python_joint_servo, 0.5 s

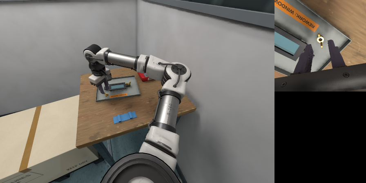R joints 24 101 -84 102 -78 94 14, 684 231 53, 1 0 -100, -90 44 -1, 32. Torso joints 572. Base. Head 4 45. Camera 251 6 486, 70 5 -71, 7 -100 0
arm.servo_j([0.425, 1.762, -1.461, 1.772, -1.367, 1.634, 0.251])
arm.gripper.move(0.032)
torso.move(0.572)
base.move(0.000, 0.000, 0.000)
head.move(0.070, 0.786)

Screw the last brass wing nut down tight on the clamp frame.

arm.servo_j([0.428, 1.739, -1.490, 1.787, -1.395, 1.608, 0.265])
